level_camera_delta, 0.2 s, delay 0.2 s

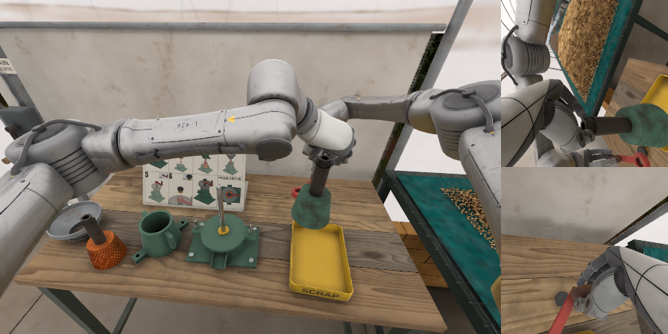R 238 496 656, -24 93 -27, 61 36 71, 19, tips 16 33 134, 25 68 135, 6 68 135, -11 63 132. L 167 285 420, 16 81 57, -96 0 27, 9, tips 16 -33 134, 17 -68 136, 7 -49 67, -11 -47 60. Base. Head -9 36. Camera 1537, 0 59 81, 100 0 0

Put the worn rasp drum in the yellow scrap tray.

R499499500500500500485t499516495i498489497m501495498r500500500 L543588490500506499491t504460480i509544476m500500500r500500500 B500500500
